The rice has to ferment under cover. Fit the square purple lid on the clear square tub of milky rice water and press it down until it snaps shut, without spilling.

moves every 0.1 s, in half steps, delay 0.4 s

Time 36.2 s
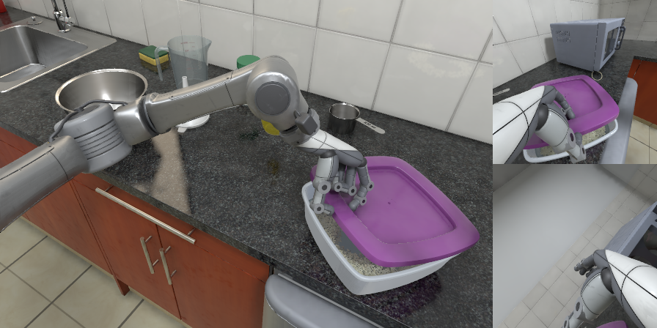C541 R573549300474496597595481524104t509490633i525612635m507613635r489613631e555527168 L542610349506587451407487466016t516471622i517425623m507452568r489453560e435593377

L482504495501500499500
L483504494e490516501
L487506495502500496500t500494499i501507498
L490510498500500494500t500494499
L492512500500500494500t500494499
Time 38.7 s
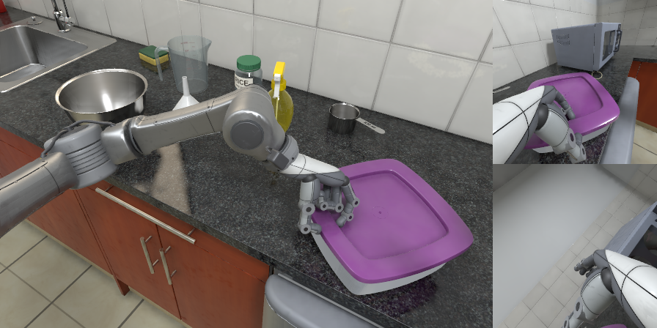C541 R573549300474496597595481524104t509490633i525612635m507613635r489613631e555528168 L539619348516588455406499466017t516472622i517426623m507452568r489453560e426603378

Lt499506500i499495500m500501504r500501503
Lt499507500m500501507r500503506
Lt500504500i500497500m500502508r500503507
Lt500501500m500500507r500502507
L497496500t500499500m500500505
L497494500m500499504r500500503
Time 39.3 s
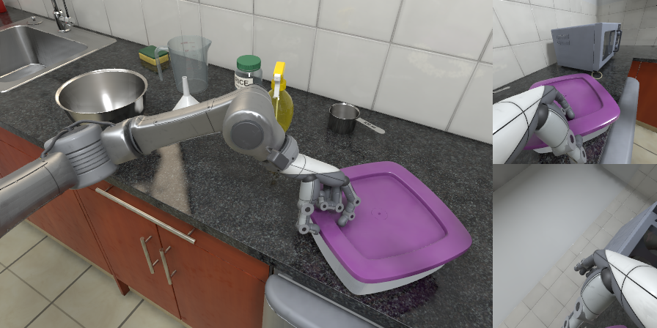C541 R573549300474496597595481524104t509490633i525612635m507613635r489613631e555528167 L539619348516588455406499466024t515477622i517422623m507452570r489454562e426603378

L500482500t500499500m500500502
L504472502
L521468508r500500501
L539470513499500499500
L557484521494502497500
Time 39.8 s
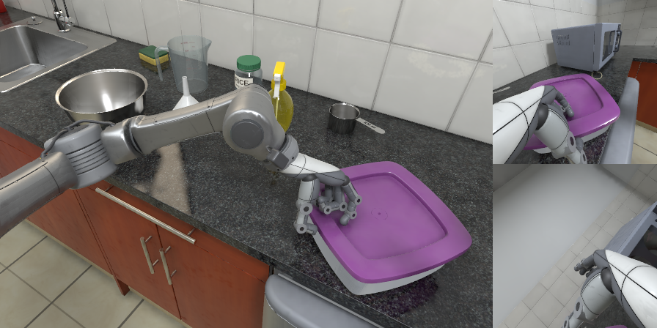C541 R573549300474496597595481524104t509490633i525612635m507613635r489613631e555528167 L539619348516588455406499466027t515479622i517419623m506453580r489457570e427602378

L568496524492502497500
L568502524490502495500
L561504522492502494500
L549510518495500494500
L538514514
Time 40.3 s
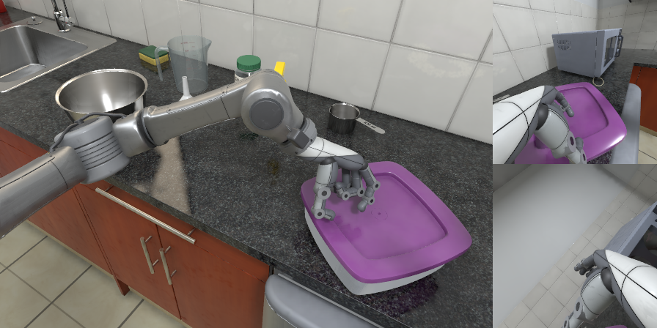C541 R573549300475496597595481524104t509490633i525612635m507613635r489613631e555528167 L548612351516587453406499467026t515479622i517419623m506453580r489457571e435599377

L525516510497498497500
L514516506
L506510503
hold
hold
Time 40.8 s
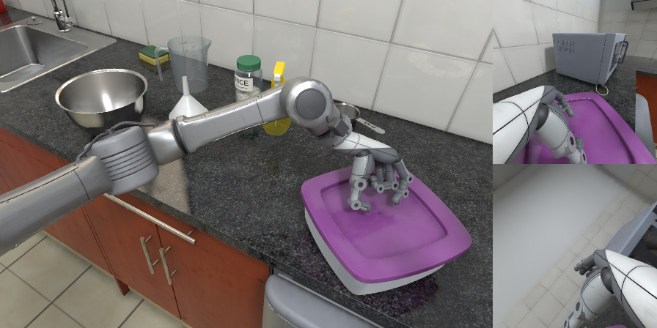C541 R573549300475496597595481524104t509490633i525612635m507613635r489613631e554528167 L565615357517583446405500469026t515479622i517419623m506453580r489457571e450599369

L496498498
hold
hold
L497500500
L497504500
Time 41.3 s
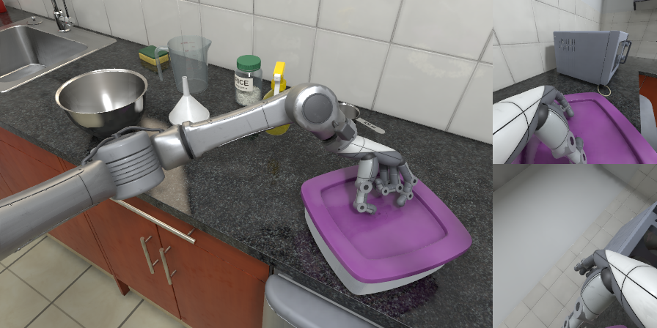C541 R573549300474496597595481524104t509490633i525612635m507613635r489613631e554528167 L566617358518582446405500468026t515479622i517419623m506453580r489457571e450600368

L497508500
L496510498
L496510498
L497510500
L497514500
L497518500
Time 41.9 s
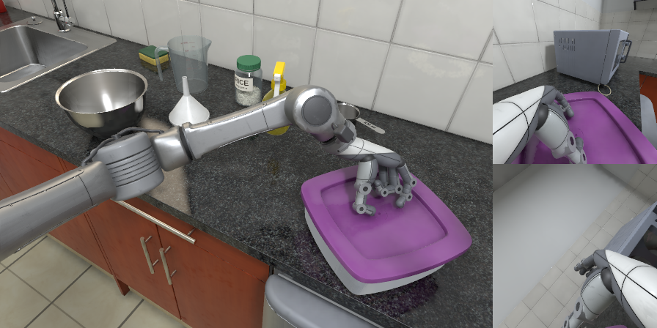C541 R573549300474496597595481524104t509490633i525612635m507613635r489613631e554528167 L566618358518582446405500468026t515479622i517419623m506453580r489457571e450601368

L499522501500502500500t500501502
L499526501i499501501
L499530501t500499502
L499536501t500496501i500505500m500500497r500500497
L499540501t500495501
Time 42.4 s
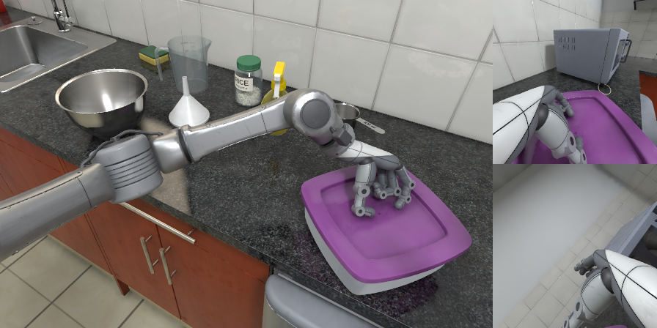C541 R573549300474496597595481524104t509490633i525612635m507613635r489613631e555528168 L566620357519582446405500468026t515478621i517419623m506453580r489457571e450602368

L499544501t500495501m500500496r500500497
L500548503t500495502i500505500m500500497r500500497
L500502503t500495502m500500497r500500497
Lt500495502m500500497r500500497
Lt500497501i500504500m500500497r500499497
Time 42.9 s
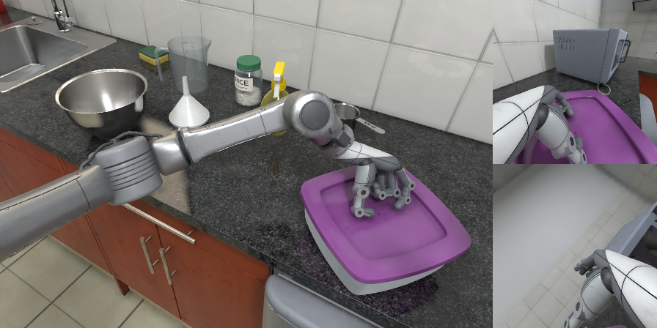C541 R573549300474496597595481524104t509490633i525612635m507613635r489613631e555528168 L566620357519582446405501468026t515478620i517420622m507453578r489457569e450602368

Lt500498501m500500497r500499497
Lt500498501i500501500m500500497r500499497
Lt499499501m500500497r500499497
L499502499t499503502i499497502m500501508r501502507
L499488499t499507502i499493502
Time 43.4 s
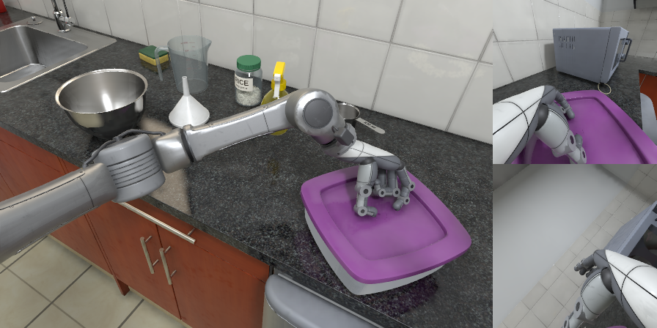C541 R574549301474496597595481524104t509490633i525612635m507613635r489613631e555528168 L566620358518582446405499469020t516475621i517425622m507453573r489456565e451601368

L497468497t498512503i499490502
L492444497t497513505i499489505m500499504r500499504
L483428494t497514508i500493507m500499502
L468422486t498510509i500489510
L451422480t498507506
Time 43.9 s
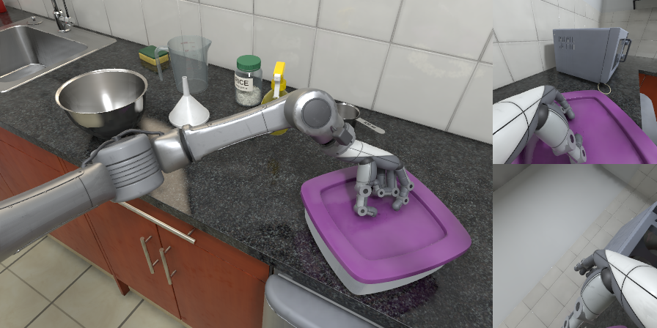C541 R573549300474496597595481524104t509490633i525612635m507613635r489613631e555528168 L566619358518582446405500469020t515476622i517423624m507454577r490457568e450601368

L435430473t498508503i500490503
L422442468t499507501i500489501
L419454465t498511500i500488500
L422460468t498510500i500488499
L430466472t499508500
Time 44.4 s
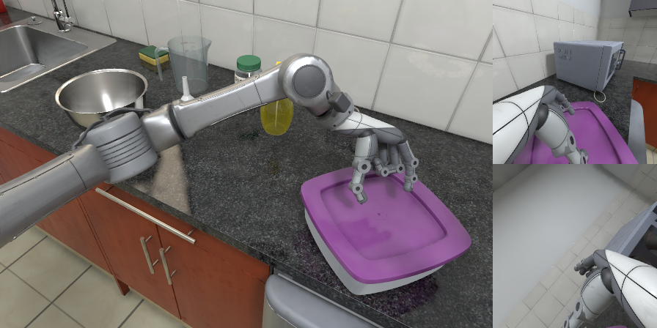C541 R573549300474496597595481524104t509490633i525612635m507613635r489613631e554528167 L558599354518582446405501468049t511494633i516405635m507453580r490456571e443591374

L440470473t499505499
L449476477e473496509
L457480483e479500506
L471486489e487498504
Le500500500
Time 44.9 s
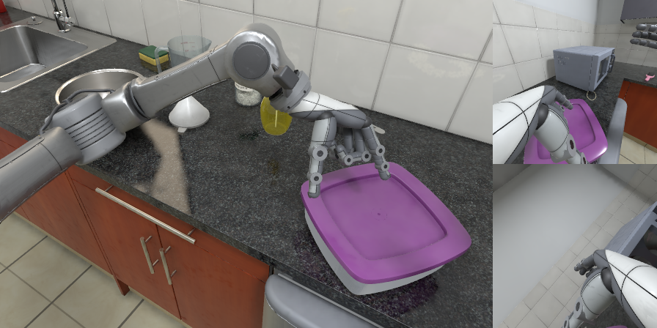C541 R573549300474496597595481524104t509490633i525612635m507613635r489613631e555528167 L540589347519582446405501468071t509508633i516388634m507453580r490456571e431588380

hold
hold
hold
R496498498
hold
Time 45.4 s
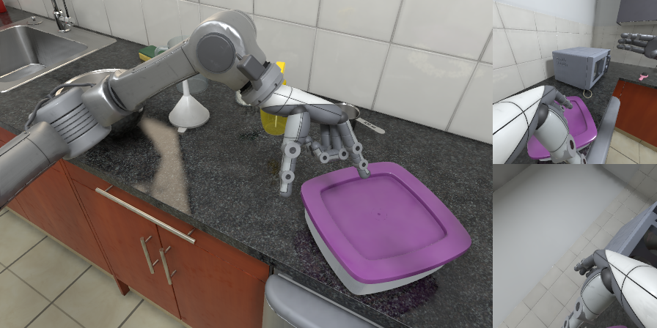C541 R573549300474496597595481524104t509490633i525612635m507613635r489613631e555528167 L531584343518582446405500468073t509510633i516388634m507453580r490456571e425587381

hold
hold
hold
hold
hold
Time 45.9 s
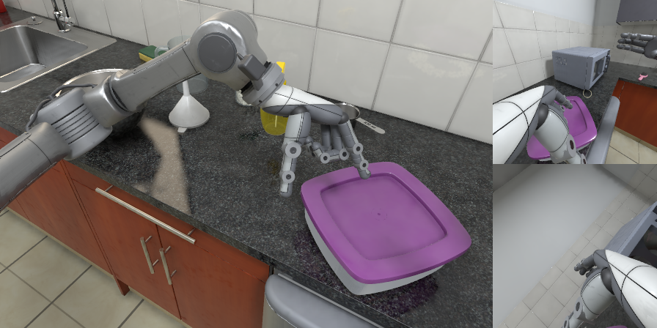C541 R573549300474496597595481524104t509490633i525612635m507613635r489613631e555528167 L532585343518582446405500469074t509510633i516388634m507453580r490456571e426587381

hold
hold
hold
hold
hold
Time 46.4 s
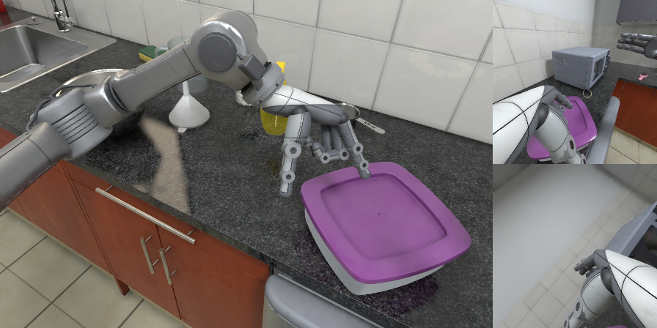C541 R573549300474496597595481524104t509490633i525612635m507613635r489613631e555528167 L532585343518582446405500469074t509510633i516388634m507453580r490456571e426587381

done
